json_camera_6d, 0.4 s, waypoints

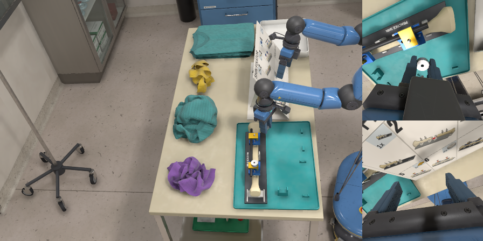R 455 -226 1912, -5 73 68, 49 -58 66, 94. L 352 29 1791, 17 68 71, 60 -64 47, 26. Base. Camera 1504, -17 -68 -71
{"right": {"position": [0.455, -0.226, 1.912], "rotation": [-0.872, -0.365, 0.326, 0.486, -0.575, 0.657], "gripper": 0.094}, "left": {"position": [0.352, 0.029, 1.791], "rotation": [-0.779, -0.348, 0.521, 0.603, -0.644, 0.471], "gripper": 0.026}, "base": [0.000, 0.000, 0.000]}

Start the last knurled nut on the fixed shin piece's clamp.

{"right": {"position": [0.455, -0.226, 1.912], "rotation": [-0.872, -0.365, 0.326, 0.486, -0.575, 0.658], "gripper": 0.094}, "left": {"position": [0.304, 0.022, 1.776], "rotation": [-0.904, -0.184, 0.387, 0.395, -0.706, 0.588], "gripper": 0.000}, "base": [0.000, 0.000, 0.000]}
